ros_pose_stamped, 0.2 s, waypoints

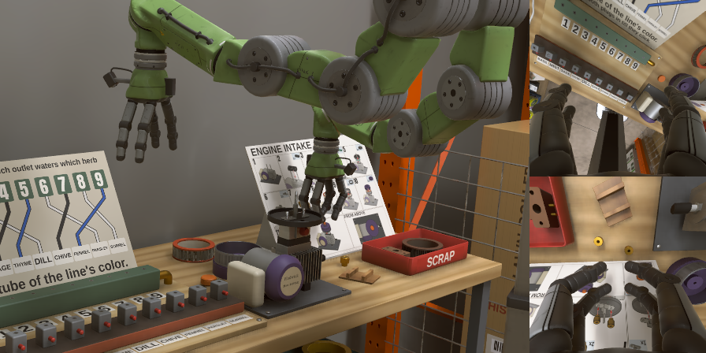R 467 -445 122, -1 0 -100, 35 94 0, 24, tips 19 -23 146, 18 18 146, -18 18 146, -18 -18 146. L 628 50 329, 0 0 -100, 14 -99 0, 126, tips 18 74 147, 18 -74 147, -18 -74 147, -18 74 147. Base. Camera -260 1416 635, 42 -88 -21, -90 -44 5
right_pose: {position: {x: 0.4668, y: -0.4451, z: 0.1224}, orientation: {x: -0.176, y: -0.984, z: -0.001, w: 0.003}}
right_gripper: {position: 0.0244}
right_thumb: {thumb_x: 0.0186, thumb_y: -0.0227, thumb_z: 0.1459}
right_index: {index_x: 0.0184, index_y: 0.0177, index_z: 0.1459}
right_middle: {middle_x: -0.0184, middle_y: 0.0177, middle_z: 0.1458}
right_ring: {ring_x: -0.0184, ring_y: -0.0176, ring_z: 0.1456}
left_pose: {position: {x: 0.6281, y: 0.0503, z: 0.3293}, orientation: {x: -0.997, y: -0.071, z: -0.001, w: 0.001}}
left_gripper: {position: 0.1261}
left_thumb: {thumb_x: 0.0184, thumb_y: 0.0740, thumb_z: 0.1466}
left_index: {index_x: 0.0184, index_y: -0.0741, index_z: 0.1465}
left_middle: {middle_x: -0.0184, middle_y: -0.0741, middle_z: 0.1465}
left_ring: {ring_x: -0.0184, ring_y: 0.0741, ring_z: 0.1465}
base: {forward: 0.0000, left: 0.0000, turn_left: 0.000}

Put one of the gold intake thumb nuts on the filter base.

right_pose: {position: {x: 0.4473, y: -0.4640, z: 0.0985}, orientation: {x: -0.177, y: -0.984, z: 0.001, w: 0.003}}
right_gripper: {position: 0.0204}
right_thumb: {thumb_x: 0.0186, thumb_y: -0.0188, thumb_z: 0.1458}
right_index: {index_x: 0.0184, index_y: 0.0156, index_z: 0.1453}
right_middle: {middle_x: -0.0184, middle_y: 0.0155, middle_z: 0.1452}
right_ring: {ring_x: -0.0184, ring_y: -0.0154, ring_z: 0.1450}
left_pose: {position: {x: 0.6282, y: 0.0503, z: 0.3292}, orientation: {x: -0.997, y: -0.071, z: -0.001, w: 0.001}}
